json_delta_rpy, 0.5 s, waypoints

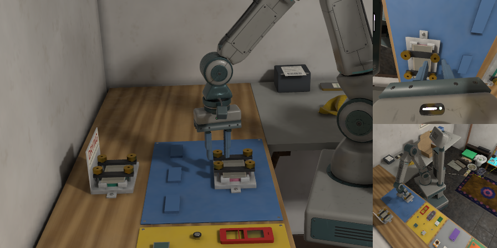R 403 123 879, 0 0 -100, 88 48 0, 34. Camera 39 1336 1484, 32 -87 -38, -94 -33 -5

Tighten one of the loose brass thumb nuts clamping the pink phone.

{"arm": {"position": {"x": -3.2, "y": 8.4, "z": -13.1}, "rotation": {"roll": -0.1, "pitch": 0.0, "yaw": 58.0}}}
